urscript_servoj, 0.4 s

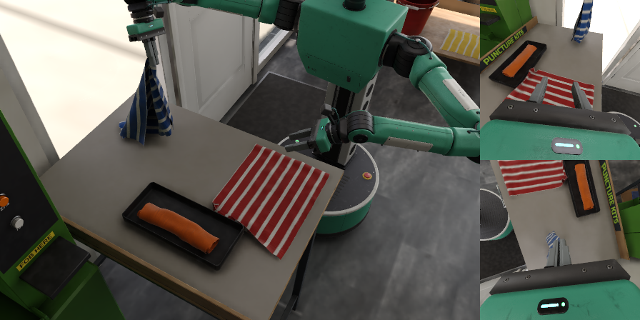R joints 110 55 -84 75 -68 93 -67, 671 -378 1155, 23 38 -89, 97 0 25, 2. L joints 83 55 -77 114 -80 38 -21, 602 99 1025, 36 -80 -49, -93 -34 -14, 50. Torso joints 537. Base. Camera 1408 500 1941, -54 -39 -75, -59 81 0
servoj([1.9276, 0.9565, -1.4643, 1.3096, -1.1943, 1.6198, -1.1724]) # right
rq_move(251) # right
servoj([1.4546, 0.9615, -1.3430, 1.9884, -1.3965, 0.6646, -0.3648]) # left
rq_move(139) # left
set_torso([0.537])
set_base([0.000, 0.000, 0.0000])

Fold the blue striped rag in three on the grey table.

servoj([1.9960, 0.9274, -1.4164, 1.3066, -1.1202, 1.5812, -1.0551]) # right
rq_move(255) # right
